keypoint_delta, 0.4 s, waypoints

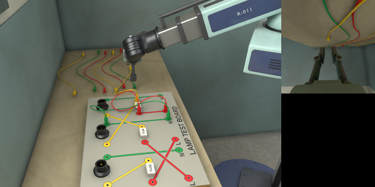R -50 492 1050, -8 61 79, -99 0 -11, 21. Base. Camera 528, -1 53 85, 100 2 0

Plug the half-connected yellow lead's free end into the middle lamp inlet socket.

R494554548498492506498492506
